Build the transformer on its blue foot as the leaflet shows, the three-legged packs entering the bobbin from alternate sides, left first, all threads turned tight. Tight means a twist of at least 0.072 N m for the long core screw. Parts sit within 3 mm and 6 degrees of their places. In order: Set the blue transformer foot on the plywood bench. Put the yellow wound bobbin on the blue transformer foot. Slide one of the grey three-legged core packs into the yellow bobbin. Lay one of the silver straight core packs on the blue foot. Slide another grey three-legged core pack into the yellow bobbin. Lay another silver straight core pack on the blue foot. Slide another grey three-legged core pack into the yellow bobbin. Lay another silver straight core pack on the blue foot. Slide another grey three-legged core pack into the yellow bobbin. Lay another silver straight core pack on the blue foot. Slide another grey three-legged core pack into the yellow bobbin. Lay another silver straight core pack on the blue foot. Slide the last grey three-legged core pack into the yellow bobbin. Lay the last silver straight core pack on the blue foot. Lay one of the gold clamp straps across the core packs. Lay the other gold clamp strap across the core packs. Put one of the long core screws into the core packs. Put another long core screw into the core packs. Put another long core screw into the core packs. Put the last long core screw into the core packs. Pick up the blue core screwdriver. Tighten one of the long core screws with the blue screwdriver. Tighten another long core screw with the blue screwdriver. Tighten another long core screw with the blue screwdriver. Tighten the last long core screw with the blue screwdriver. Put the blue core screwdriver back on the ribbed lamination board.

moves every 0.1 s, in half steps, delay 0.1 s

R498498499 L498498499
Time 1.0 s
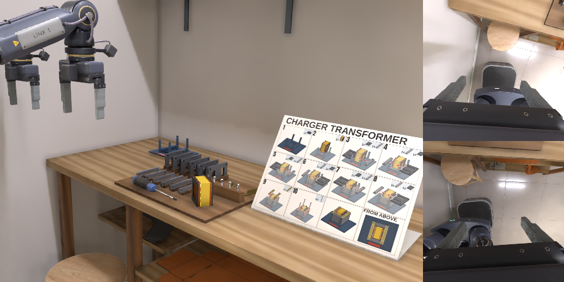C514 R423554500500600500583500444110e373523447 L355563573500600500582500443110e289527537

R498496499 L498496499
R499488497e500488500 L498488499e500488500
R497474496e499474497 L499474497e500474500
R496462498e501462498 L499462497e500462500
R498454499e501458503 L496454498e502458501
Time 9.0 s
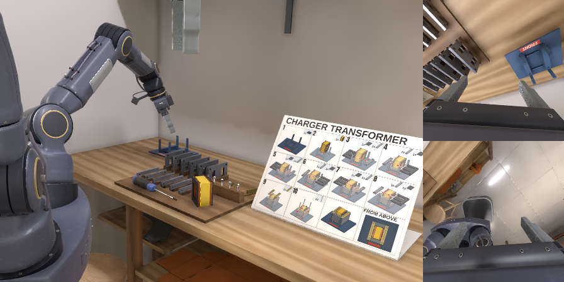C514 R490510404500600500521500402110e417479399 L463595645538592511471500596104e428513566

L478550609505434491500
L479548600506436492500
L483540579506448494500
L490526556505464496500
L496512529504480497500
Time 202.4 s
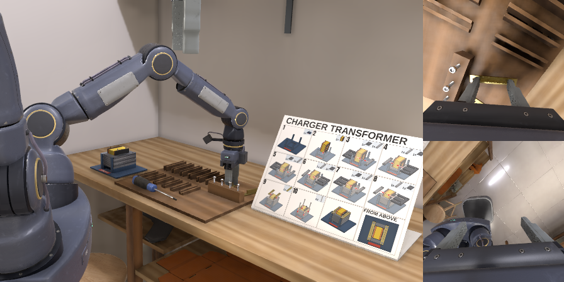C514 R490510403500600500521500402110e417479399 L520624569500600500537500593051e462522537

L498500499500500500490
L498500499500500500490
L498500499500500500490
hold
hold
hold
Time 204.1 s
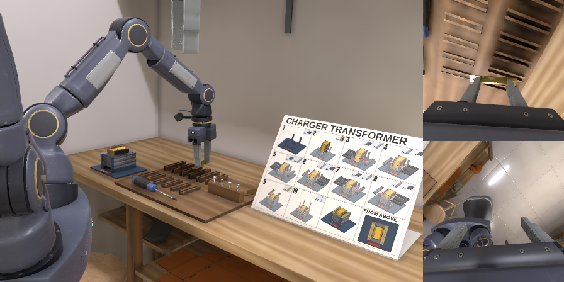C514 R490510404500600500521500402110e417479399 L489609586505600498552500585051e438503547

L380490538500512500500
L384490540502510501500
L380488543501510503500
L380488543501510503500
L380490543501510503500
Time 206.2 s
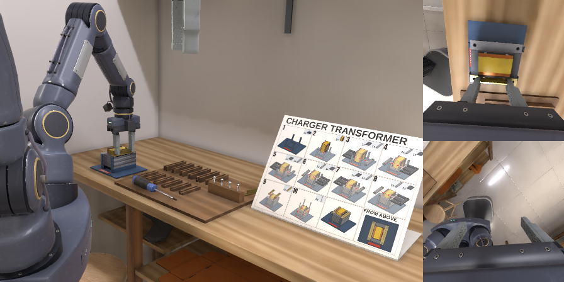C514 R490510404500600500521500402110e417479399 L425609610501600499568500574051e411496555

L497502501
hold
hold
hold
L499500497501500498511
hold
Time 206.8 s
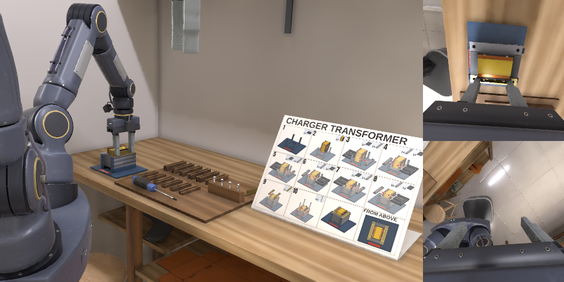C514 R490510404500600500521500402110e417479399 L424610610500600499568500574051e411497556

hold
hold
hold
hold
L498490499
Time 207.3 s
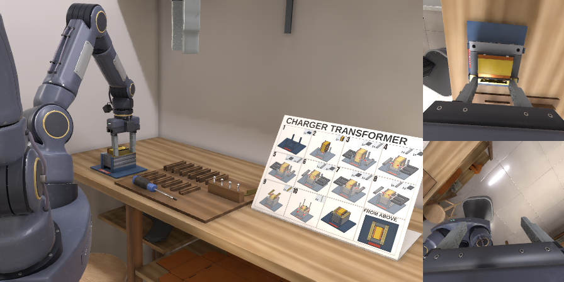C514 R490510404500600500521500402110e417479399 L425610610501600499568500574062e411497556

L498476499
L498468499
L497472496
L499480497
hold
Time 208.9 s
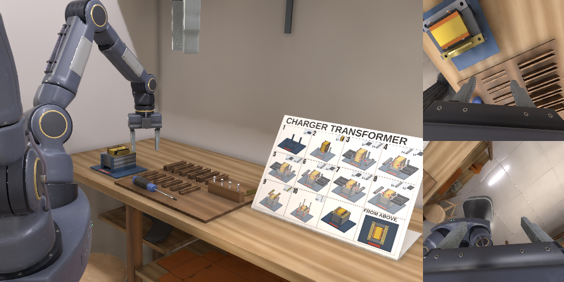C514 R490510404500600500521500402110e417479399 L449604600502600500598498519070e414494552

L580504465503566495500
L576504468505564496500
L577504466505566496500
L575504470506566494500
L572504471504566493500
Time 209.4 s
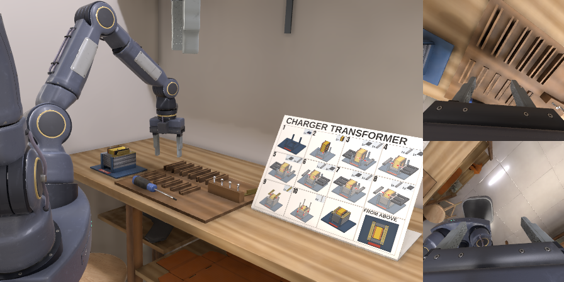C514 R490510404500600500521500402110e417479399 L470606591505600501591496459070e420497553

L569504473506564494500
L570504474506564494500
L569504473506564494500
L569504473506566494500
L566502474506564494500
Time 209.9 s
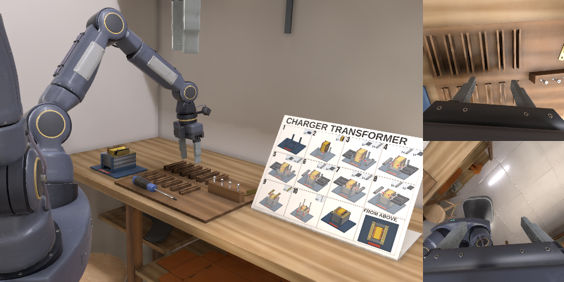C514 R490510404500600500521500402110e417479399 L489607584511599501551495414070e427503556

L568502475504564493500
L565504476503564495500
L563504475503566495500
L564504473503566495500
L565504471503564495500
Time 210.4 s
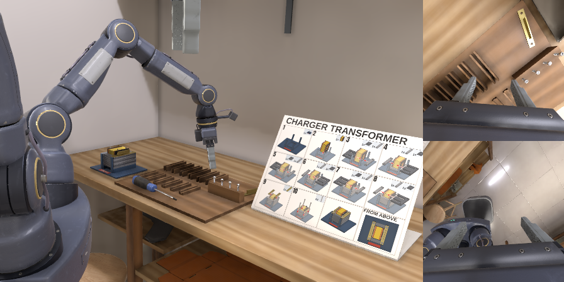C514 R490510404500600500521500402110e417479399 L507609577515599495493496400070e436511560

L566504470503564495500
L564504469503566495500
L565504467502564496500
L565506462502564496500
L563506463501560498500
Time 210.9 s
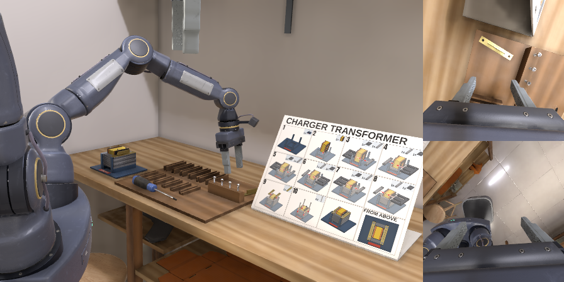C514 R490510404500600500521500402110e417479399 L525610569513598488438499422070e448524560

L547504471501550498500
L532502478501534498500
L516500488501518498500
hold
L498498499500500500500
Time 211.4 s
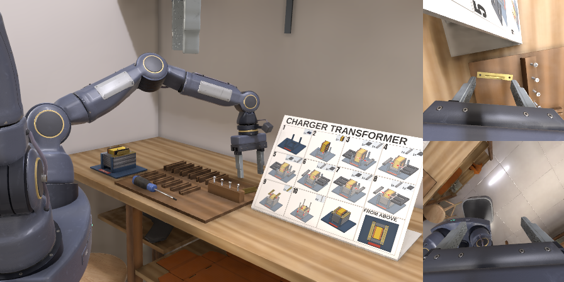C514 R490510404500600500521500402110e417479399 L535612563510598485416500446070e455532558

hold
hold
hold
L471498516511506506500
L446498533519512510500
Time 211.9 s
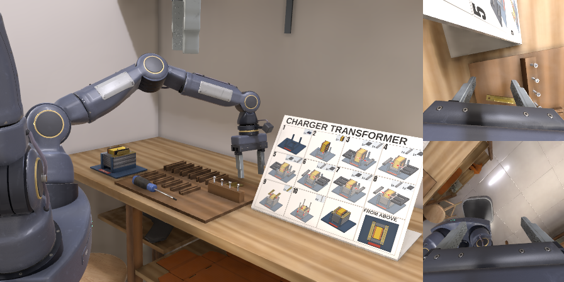C514 R490510404500600500521500402110e417479399 L535612564509599485415500447070e455531558

L440496536521514511500
L447498531519512510500
L468498517512506507500
hold
L497498501
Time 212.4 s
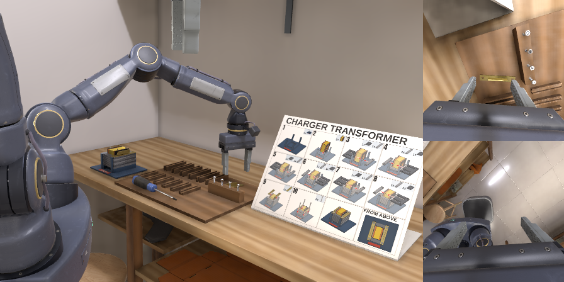C514 R490510404500600500521500402110e417479399 L523611571501600500411501455070e451524557

hold
L496500500
L483500507500498500500
L469500515500494500500
L474498511
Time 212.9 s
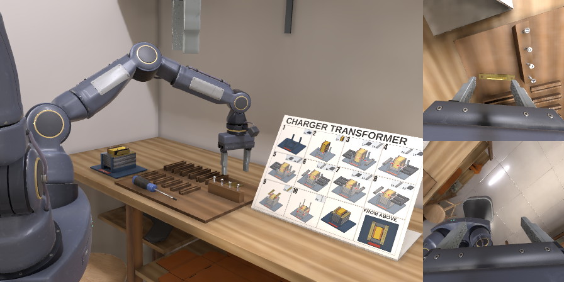C514 R490510404500600500521500402110e417479399 L521612572500600500411500454070e448523559

L489498503
hold
hold
L498516499499500502500e505516507
L498534499e509524509
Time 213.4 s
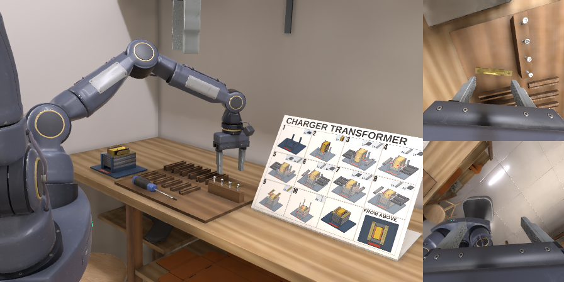C514 R490510404500600500521500402110e417479399 L519612573500600500412500452070e448523560

L498542499e511526508
L498540499
L498536499
L498530499
L500516500
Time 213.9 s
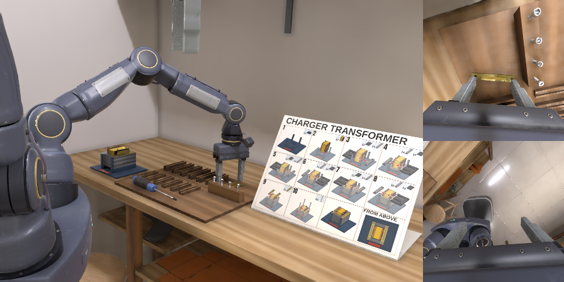C514 R490510404500600500521500402110e417479399 L519623573499600500412499452070e450529561

hold
L498498499
hold
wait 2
L498498499500498500460
L498498499500498500460
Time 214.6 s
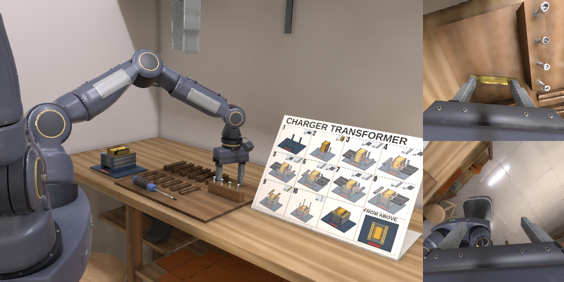C514 R490510404500600500521500402110e417479399 L519624574499600500412499452070e450529561

L498498499500500500460
hold
hold
L498498499500500500460
L499498497500500500490
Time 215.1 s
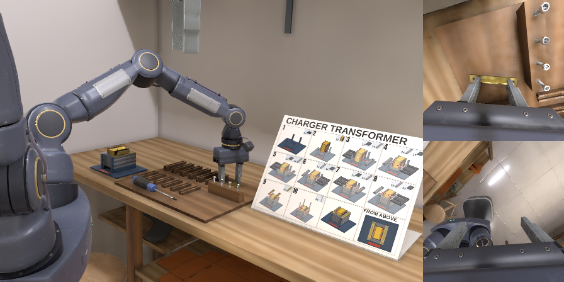C514 R490510404500600500521500402110e417479399 L519624574499600500412499452051e451529561

L499498497500500500490
L498498499501500498490
hold
hold
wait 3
L498470499
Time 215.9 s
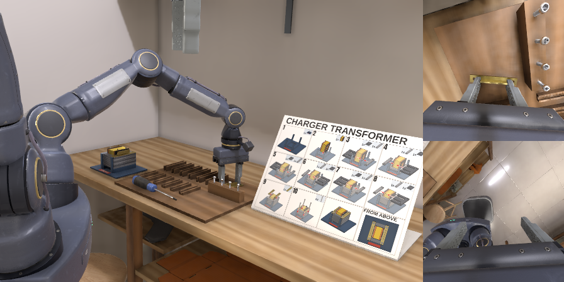C514 R490510404500600500521500402110e417479399 L519624573500600500412500452051e450529561

L494444499
L472438506500498500500
L443450517
L412464533500494500500
L392476540500492500500
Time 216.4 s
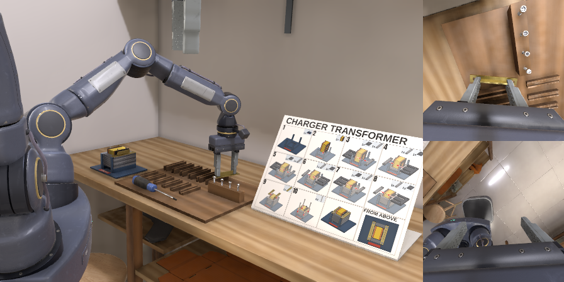C514 R490510404500600500521500402110e417479399 L511612576500600500413500451051e440517562

L381484545502490501500
L383488544499490502500
L384488547499490502500
L380488551500490500500
L384484552500490500500
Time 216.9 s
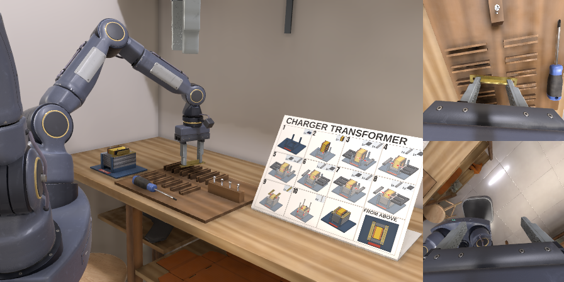C514 R490510404500600500521500402110e417479399 L480609589500600500418500443051e418505564

L386480553502490501500
L385476554502490501500
L386474553500490500500
L386474553499490502500
L388476553499490502500
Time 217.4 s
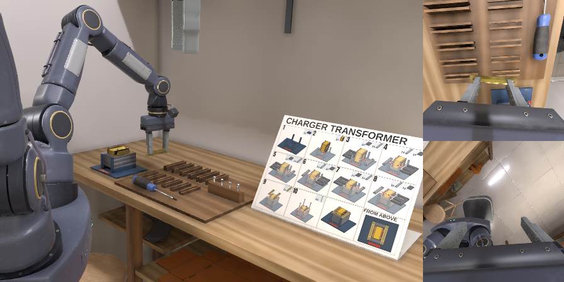C514 R490510404500600500521500402110e417479399 L450604603500600501424500436051e402498560

L388478553500490500500
L385482554500490500500
L389494552500490500500
L393506552500490500500
L415516541500492500500
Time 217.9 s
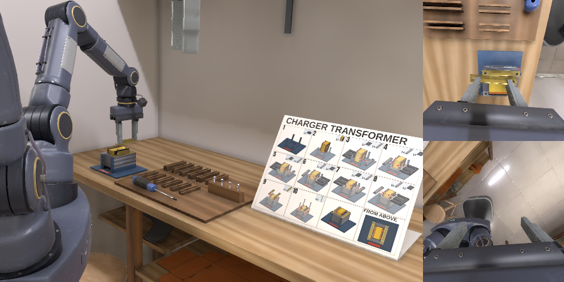C514 R490510404500600500521500402110e417479399 L421600618500600500430500429051e394497559

L443520526500494500500
L471512512
hold
hold
hold
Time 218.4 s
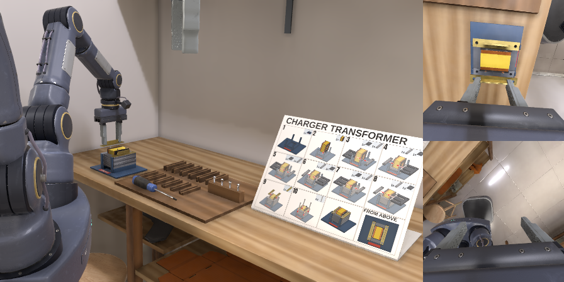C514 R490510404500600500521500402110e417479399 L410604623500600500432500426051e392499562

hold
hold
L502498496
hold
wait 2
L499510497
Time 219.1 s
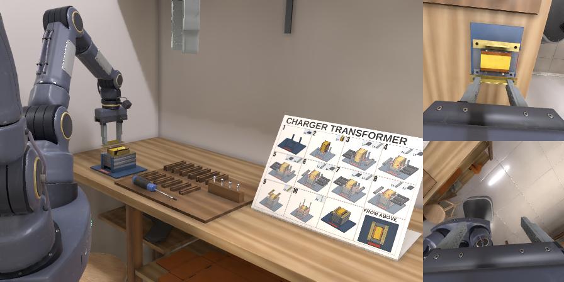C514 R490510404500600500521500402110e417479399 L411604623500600500432500426051e392499562

L499522497501498503500
L499524497
L499518497
L500512496
L501508494
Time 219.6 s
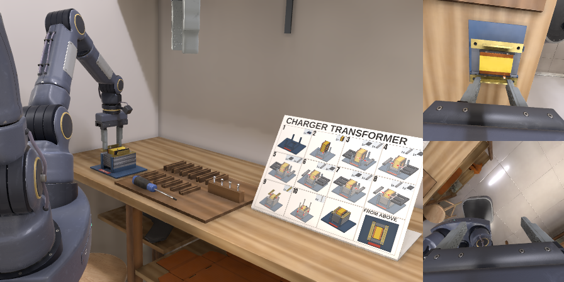C514 R490510404500600500521500402110e417479399 L411609623499600500433499426051e393501564

L502502496
L501500498
hold
hold
L499498497501500498511
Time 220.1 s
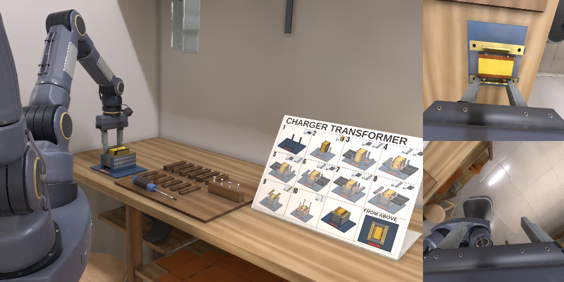C514 R490510404500600500521500402110e417479399 L411610622499600500433499426051e393502564

hold
hold
hold
hold
hold
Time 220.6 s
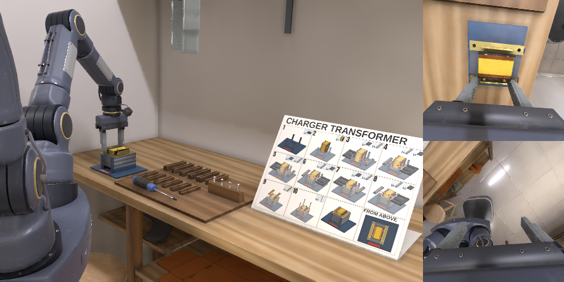C514 R490510404500600500521500402110e417479399 L411610622499600500433500426062e393502564

L498496499
L498484499
L498472499
L499470497
L499474497
L499484497
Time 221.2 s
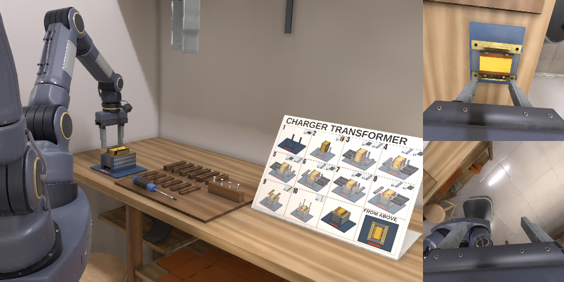C514 R490510404500600500521500402110e417479399 L411605622499600500433500426062e393499562

hold
L499498497
hold
L499498497500498500538
L502494492499486502500
L508488486499472502500
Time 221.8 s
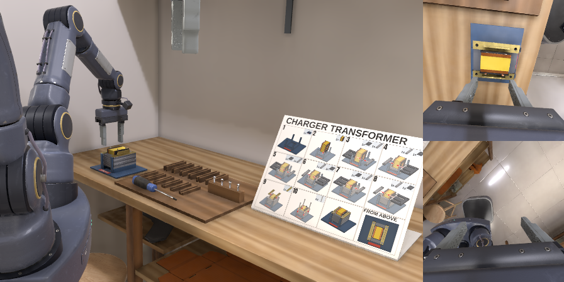C514 R490510404500600500521500402110e417479399 L411604622499600500434500425062e393499561

L511484483500456500500
L508484484502444501500
L506490489502438501500e502494492
L504496493500440500500
L500498496500440500500
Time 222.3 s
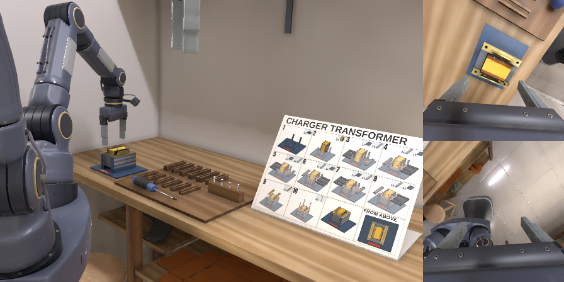C514 R490510404500600500521500402110e417479399 L414601619498600500475499403100e394497559

L503498495500440500500
L506500494500440500500
L506504492500438500500
L507510490501438498500
L510514490501438498500
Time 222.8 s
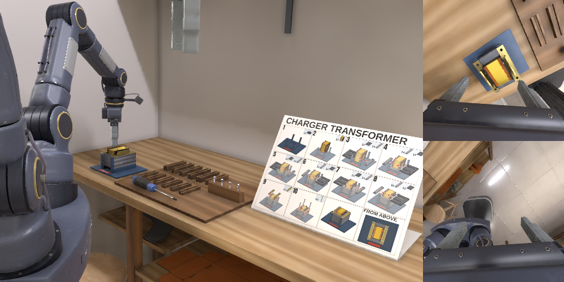C514 R490510404500600500521500402110e417479399 L415602618498600499530499405100e397497558

L510522490501440498500
L511528492501446498500
L507528495500458500500
L505522496500470500500
L502512496500484500500
